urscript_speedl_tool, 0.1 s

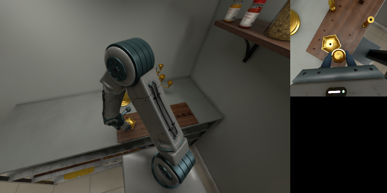R -123 672 335, 22 94 26, 76 0 -66, 42. Base. Camera 783, 0 75 66, 100 0 0

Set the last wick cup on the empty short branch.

speedl(in_tool([0.213, -0.106, -0.067, -0.17, 0.05, 0.31]), a=5)
rq_move(181)
set_base([0.000, 0.000, 0.00])
